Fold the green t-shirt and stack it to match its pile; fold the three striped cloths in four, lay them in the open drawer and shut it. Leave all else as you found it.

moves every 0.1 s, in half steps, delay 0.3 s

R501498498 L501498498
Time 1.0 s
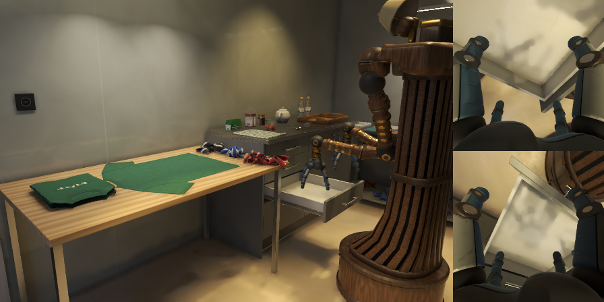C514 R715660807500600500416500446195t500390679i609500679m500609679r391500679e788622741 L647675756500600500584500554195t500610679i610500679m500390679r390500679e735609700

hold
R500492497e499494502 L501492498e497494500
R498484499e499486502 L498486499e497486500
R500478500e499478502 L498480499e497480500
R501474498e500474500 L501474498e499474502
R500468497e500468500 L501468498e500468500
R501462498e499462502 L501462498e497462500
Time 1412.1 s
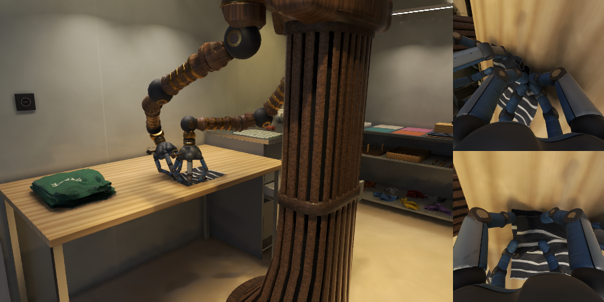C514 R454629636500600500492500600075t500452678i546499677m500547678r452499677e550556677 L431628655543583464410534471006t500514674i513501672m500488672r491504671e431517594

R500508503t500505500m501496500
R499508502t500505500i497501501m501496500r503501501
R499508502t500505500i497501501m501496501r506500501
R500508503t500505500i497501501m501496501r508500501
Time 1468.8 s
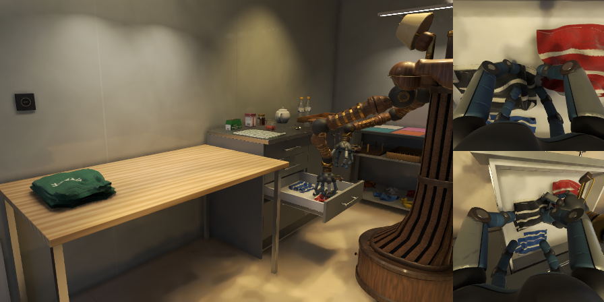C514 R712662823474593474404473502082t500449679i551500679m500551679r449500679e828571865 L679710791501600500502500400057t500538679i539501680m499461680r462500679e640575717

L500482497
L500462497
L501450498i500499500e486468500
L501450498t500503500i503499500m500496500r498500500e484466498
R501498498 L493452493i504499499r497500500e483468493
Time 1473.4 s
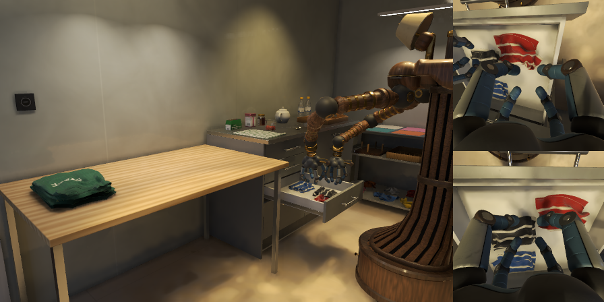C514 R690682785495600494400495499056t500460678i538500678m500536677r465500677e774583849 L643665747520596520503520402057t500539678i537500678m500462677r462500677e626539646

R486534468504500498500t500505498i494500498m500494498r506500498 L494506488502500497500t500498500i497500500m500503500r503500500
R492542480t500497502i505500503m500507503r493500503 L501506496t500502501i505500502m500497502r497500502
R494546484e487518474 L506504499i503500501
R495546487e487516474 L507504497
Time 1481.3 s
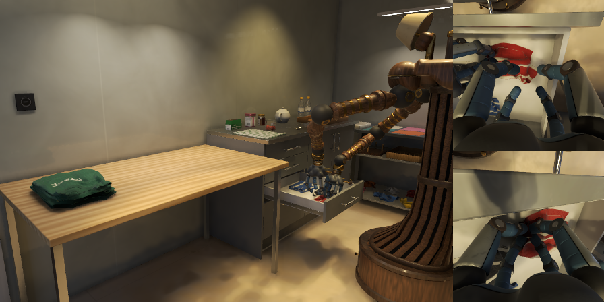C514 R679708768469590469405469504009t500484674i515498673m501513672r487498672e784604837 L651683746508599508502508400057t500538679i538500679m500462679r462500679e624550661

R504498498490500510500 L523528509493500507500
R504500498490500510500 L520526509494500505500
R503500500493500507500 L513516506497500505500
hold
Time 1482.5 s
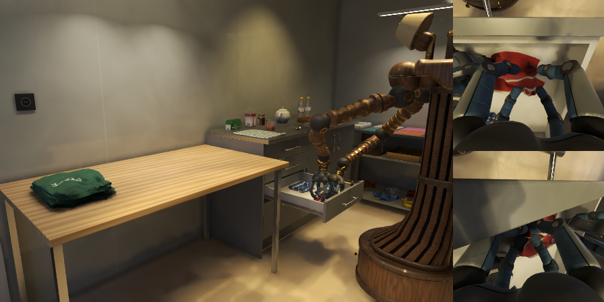C514 R679708767458580457410457509009t500484674i514498673m501513672r487498672e794606838 L658697750500600500501500400057t500538679i538500679m500462679r462500679e627563673

L508520499e516538484
R503498500 L503518500e515534486
L502518501
L503518500
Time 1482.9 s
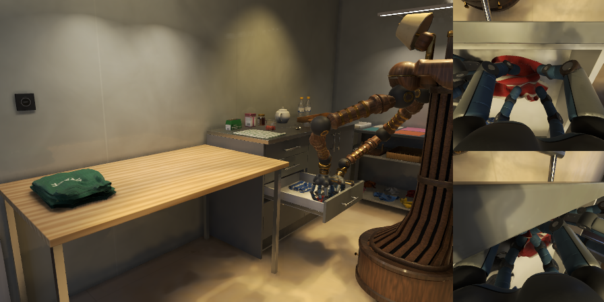C514 R680708767455577454411455511009t500484674i514498673m501513672r487498672e796606838 L660702750500600500501500400056t500538679i538500679m500462679r462500679e628568673

L503518500
L502516501
L503508500
hold
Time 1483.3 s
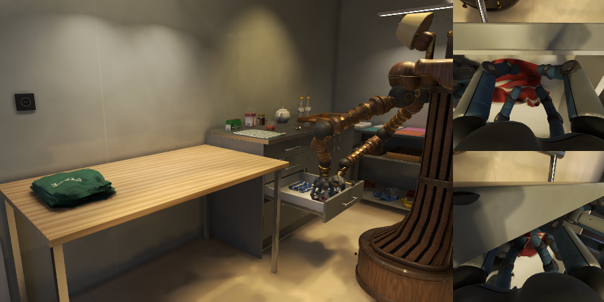C514 R680708767455577454412455511009t500484674i514498673m501513672r487498672e796606838 L661706750500600500501500400056t500538679i537500679m500462679r463500679e631573672

hold
hold
L502504501
L502506501
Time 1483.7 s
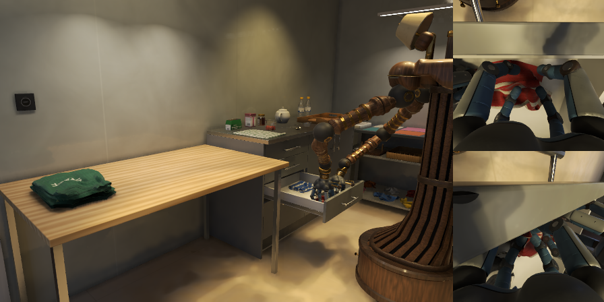C514 R680708767455577454412455511009t500484674i514498673m501513672r487498672e796606838 L661708750500600500501500400056t500538679i537500679m500462679r463500679e632575672

L503504500
hold
Li501500500m500499501
Lm500498501
hold
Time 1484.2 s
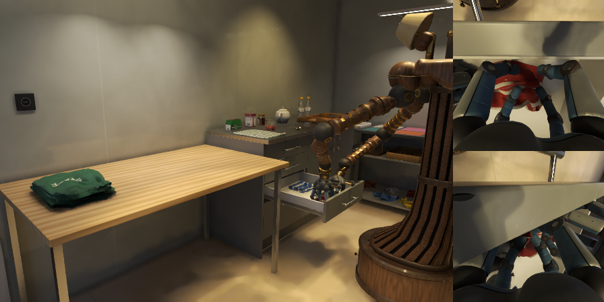C514 R680708767455577454412455511009t500484674i514498673m501513672r487498672e796606838 L661709750500600500501500400055t500538679i537500679m500463678r462500679e632575672

L501506498
L501508498
L501506498i501499501m500497501
hold
Li502499501
Lr499500500
Lr499500501
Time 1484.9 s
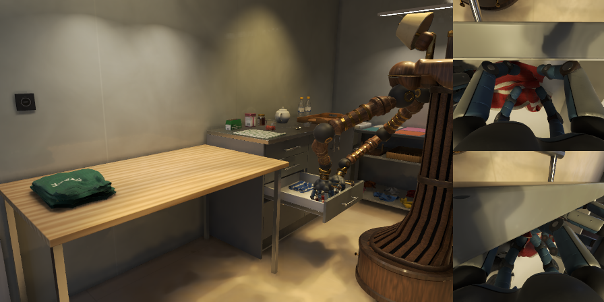C514 R680708767455577454412455511009t500484674i514498673m501513672r487498672e796606838 L661710750500600501501501400055t500538679i537500678m500463678r463500678e632576672

L501510498m500497502
Lm500496502r499501501
L501510498
hold
Li502499502
Li503499502m500495502
Lt500498500i500499501m500500501r501500501
L500512500t500496498i494500498m500506498r506500498
L499512502t500486494i480500491m500520491r520500491
L499512502t500476488i466500482m500534482r534500482
L499508502t500472485i462500476m500538476r538500476
L499500502i473500483m500527483r527500483
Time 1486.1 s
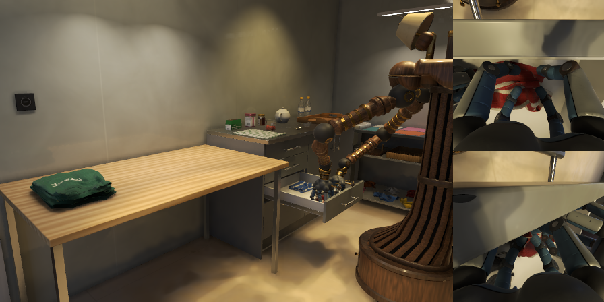C514 R680708767455577454412455511009t500484674i514498673m501513672r487498672e796606838 L661710750500600501501501400049t500535678i534500677m500467677r466500677e632576672

L499498502t500486493i479499488m500520488r521498488
L499500502m500520488
L498500503t500485492i478498487m500521487r522498487
L498502503t500484490i477498485m500522485r523498485
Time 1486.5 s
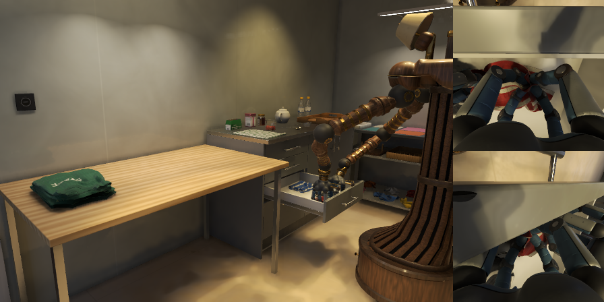C514 R680708767455577454412455511009t500485674i514498673m501513672r487498672e796606838 L660711751500600500501500400010t500517670i513502667m500488667r487502667e632577673

L498504503t500483490i476498484m500523484r524498484
L498504503t500482489i475498483m500524483
L496504502r525498483
L496504502
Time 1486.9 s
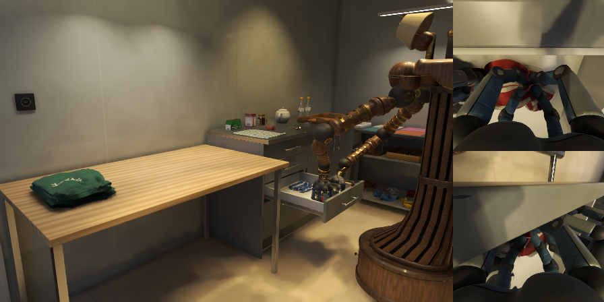C514 R680708767455577454412455511009t500485674i514498673m501513672r487498672e796606838 L660711751500600500501500400009t500517672i513502669m500488669r487502670e632577674

Lt500482488i474498482m500525482r526498482
L499504502t500481488
hold
hold
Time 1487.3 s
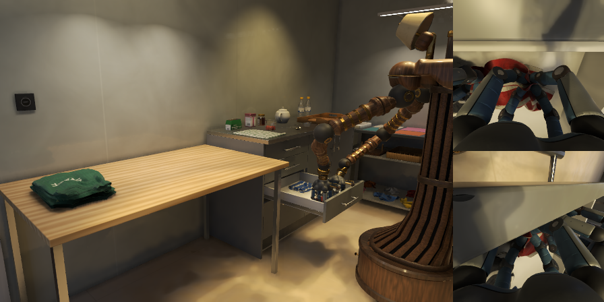C514 R680708767455577454412455511009t500485674i514498673m501513672r487498672e796606838 L660711752500600500501500400009t500517673i513502670m500488670r487502670e632577674

Lt500481487i473498481m500526481
Lr527499481
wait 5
Lt500480487
hold
R500496500 L500502500501500498500m500527481
R499492502503500500500 L497494500
R499488502504500498500 L497488500504500498500i472498480m500527480
R499486502502500497500 L498482499504500498500t500479486m500527480r528498480
R499486502502500497500 L498480499504498498500m500528479r528498479
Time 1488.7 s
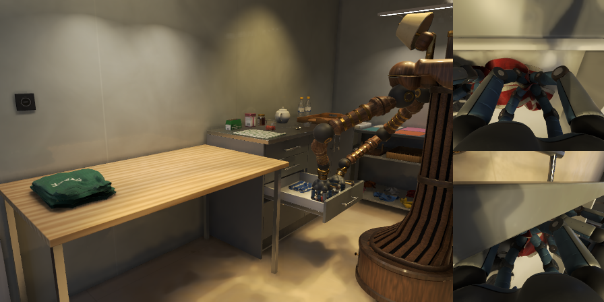C514 R680708767455577454412455511009t500485674i514498673m501513672r487498672e796606838 L660711752501600500501500400009t500517674i513502671m500488671r487502671e632576674

R499488502504500498500 L500480500502500497500i471498479
R499488502504500498500 L500480500502500497500e492484497
R500486503502500497500e486488510 L499480502504500498500r529498479
R497484505502500497500 L497478500505500496500
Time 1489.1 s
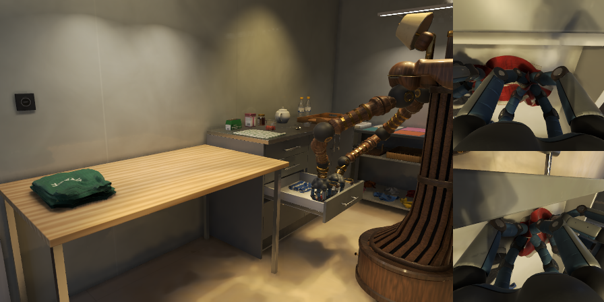C514 R679705768457579456410457509009t500484674i514498673m501513672r487498672e795605839 L659707752503600503502503400009t500516674i513502671m500488671r487502672e631574671

R494480505505500496500 L496478502505500493500
R491476506505500496500 L492478504505500493500
R491476506503500495500 L491476506505500496500t500478485
R490476507503500495500 L491476506505500496500
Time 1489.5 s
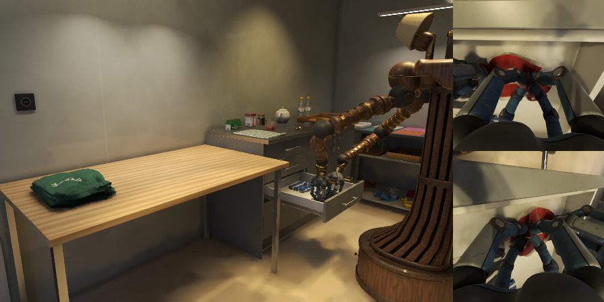C514 R678702769459581459409459508009t500484674i514498673m501513672r487498672e793603841 L658702752506600506502506400009t500517674i513502672m500488672r487502672e630571668

R491476509505500496500 L491476506506500495500m500529478
R491476509504500498500 L491476506506500495500i470498478r529499478
R491476506504500498500 L492476504505500493500
R491476506503500495500 L492476504505500493500
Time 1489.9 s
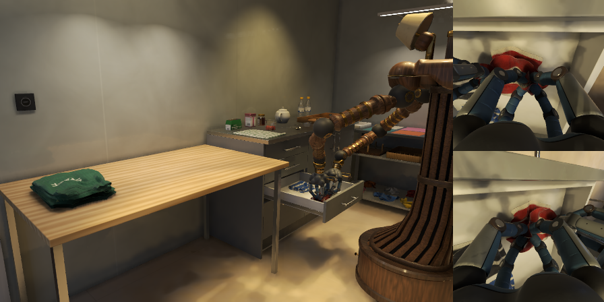C514 R676698770462584461408461507009t500484674i514498673m501513672r487498672e789600842 L656698754509599509502509400009t500516674i513502672m500488672r487501672e629568665

R491476509503500495500 L491478506505500496500
R491476509505500496500 L493478507505500496500e496486495
R490476507505500496500 L494476505506500495500e496484492
R493482507 L492480504505500496500
